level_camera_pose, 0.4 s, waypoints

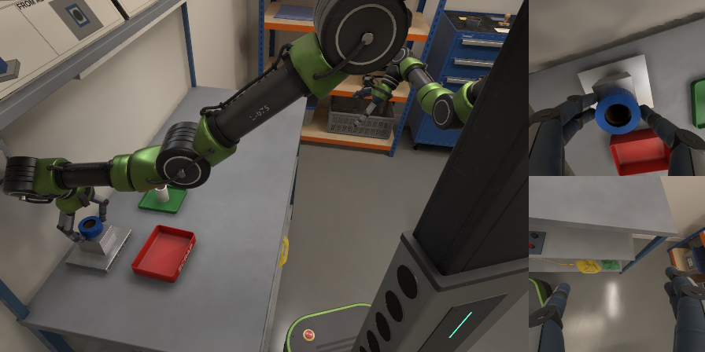R 375 672 1166, -53 79 30, 15 -26 95, 126, tips 0 -75 146, 12 74 147, -12 74 147. L -444 697 581, -1 100 0, 53 1 85, 55, tips 0 37 145, 12 -35 146, -12 -35 146. Base. Camera 796, 1 66 75, 100 -2 0
R594668541447579530515474595126t500500500i500500500m500500500 L389674395499600500553501585055t500500500i500500500m500500500 B500500500

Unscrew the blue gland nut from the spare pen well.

L389674396500600500538500592035t500487498i500510498m500510498
